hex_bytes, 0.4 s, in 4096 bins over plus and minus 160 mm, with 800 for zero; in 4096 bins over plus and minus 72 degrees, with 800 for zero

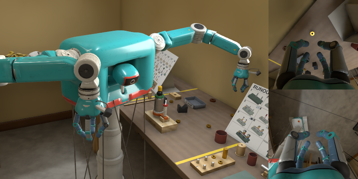R -120 450 736, 1 100 1, -100 1 2, 28, tips 0 -21 123, 21 0 123, 0 21 123, -21 0 123. L 620 587 1486, 0 100 0, 50 0 -86, 36, tips 0 25 123, 24 0 123, 0 -25 123, -24 0 123. Base. Camera 771, 1 38 93, 100 -3 0

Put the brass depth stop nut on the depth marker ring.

800800800800800800C6380080080080080080080080080080080080081B7EFC6D7F8800838B67800800800800800800800800800800800800800800800
